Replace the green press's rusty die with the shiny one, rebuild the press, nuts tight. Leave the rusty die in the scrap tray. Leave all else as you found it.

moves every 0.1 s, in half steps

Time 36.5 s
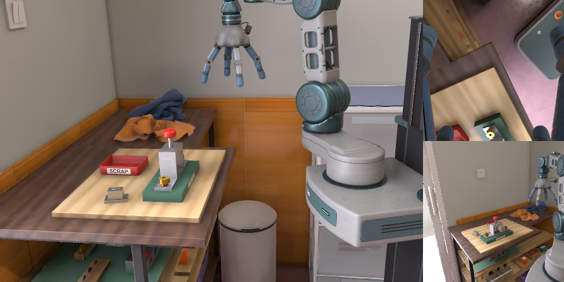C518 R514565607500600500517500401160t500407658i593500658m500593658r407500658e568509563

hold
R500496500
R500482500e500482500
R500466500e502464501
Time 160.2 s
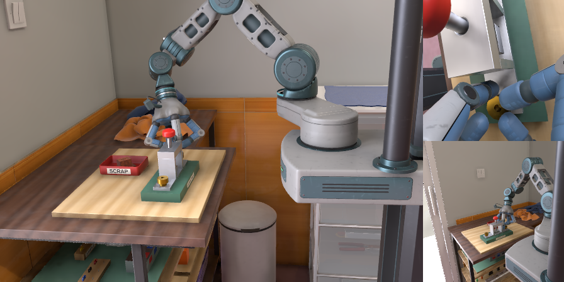C518 R471608549517587453471550582005t500497659i521500625m500521625r480500625e512505576

R459502524t500502499
R484500538t500502499
R503500542t500504498
R527500538t500505497
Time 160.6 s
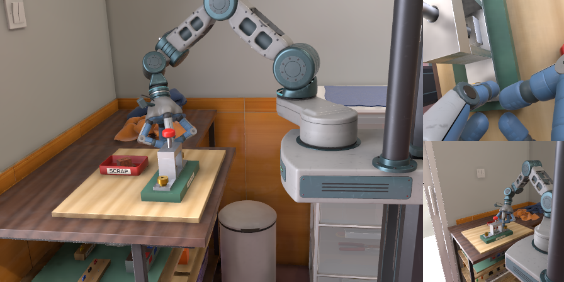C518 R467608556516587453471550582004t500498659i521500625m500521625r480500625e509508579

R551500526500500500500t500505497
R556500499
R543500477t500499501
R516500462t500498501
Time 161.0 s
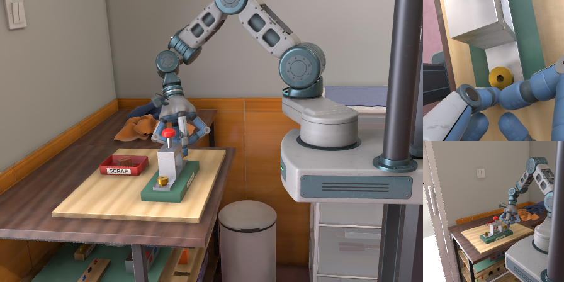C518 R477608556516587453472550582000t500505655i521500625m500521625r480500625e516505580

R497500455t500496502
R470500460t500495503
R446500472t500495503
R443500499t500499501
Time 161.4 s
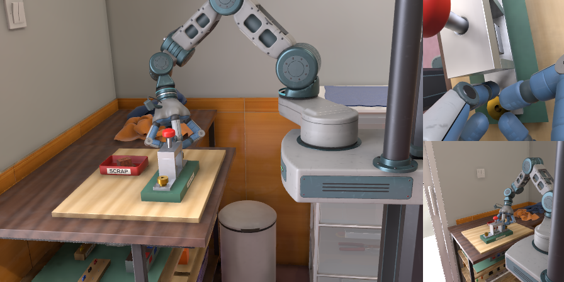C518 R471608549517587453471550582005t500497659i521500625m500521625r480500625e512505576

R456500525t500502500
R483500540t500501500
R505500544t500503499
R529500535t500501499
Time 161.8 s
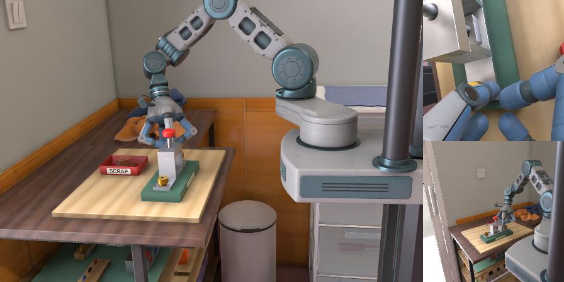C518 R467608556516587453471550582003t500499659i521500625m500521625r480500625e509508579

R550500523e538494513
R554500498t500499500
R541500476
R519500459t500497501
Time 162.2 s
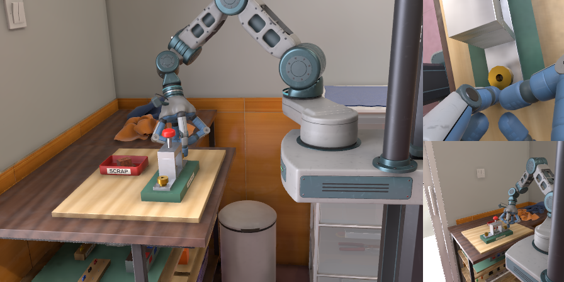C518 R477608556516587453472550582000t500504656i521500625m500521625r480500625e516505580

R498500453t500495502
R471500458t500494503
R447500470
R444502498
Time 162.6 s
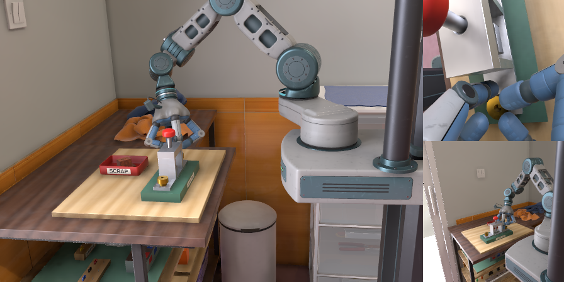C518 R470608549517587453471550582005t500496659i521500625m500521625r480500625e512505576

R457500523t500501500
R484500538t500502499
R505500544t500504499
R529500535t500504498
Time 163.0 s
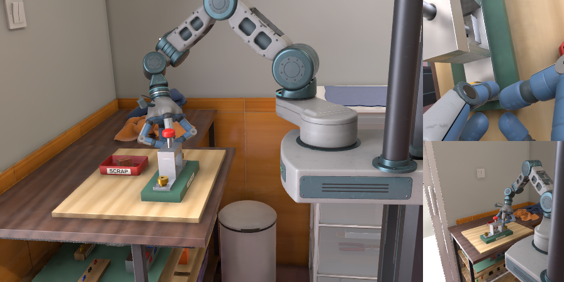C518 R467608556516587453471550582003t500499659i521500625m500521625r480500625e509508579

R550500523t500505498
R556502499
R541500476
R517500460t500498501e513492482
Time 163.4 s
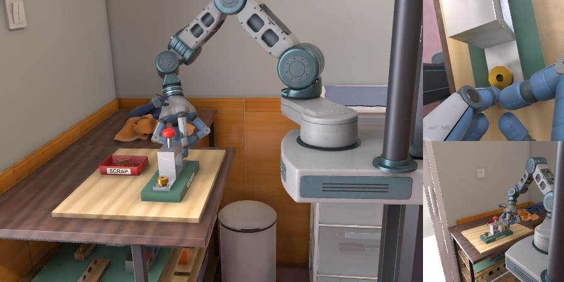C518 R477608556516587453472550582000t500505656i521500625m500521625r480500625e516505580

R497500455t500497501
R470500460
R447500470t500495502
R441500498t500499500
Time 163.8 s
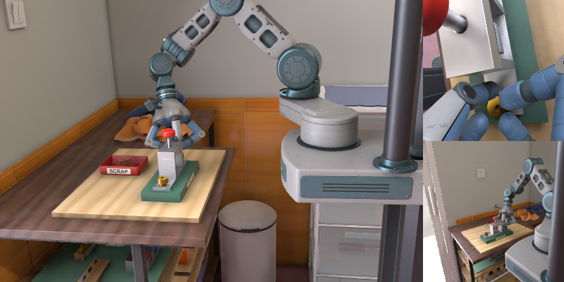C518 R471608549517587453471550582005t500497659i521500625m500521625r480500625e512506576

R456500525t500502499
R483498540t500502499
R501500546
R511500548t500503499
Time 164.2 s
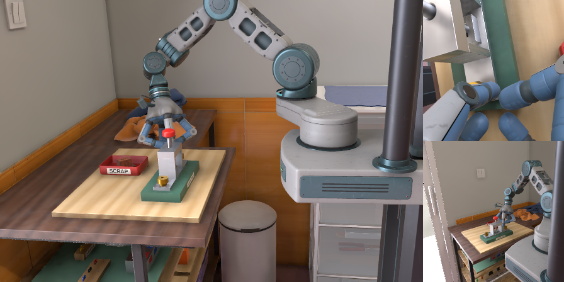C518 R467608557516587453471550582003t500498658i521500625m500521625r480500625e509508579

R518500549
R511500531t500502499
hold
R498500499
